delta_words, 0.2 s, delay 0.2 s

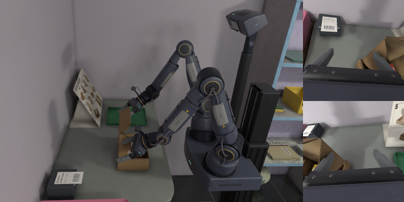R -120 742 1353, -76 55 -34, -31 15 94, 109. L -84 743 1007, -82 55 17, 11 -15 98, 109. Base. Camera 908, 3 43 90, 100 -7 0

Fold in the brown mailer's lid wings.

R right 35 down 13 near 3 tipnear 1 ccw 2 tipright 10 open 1 L right 33 down 13 away 9 tipaway 3 cw 2 tipright 10 open 1 B500500500
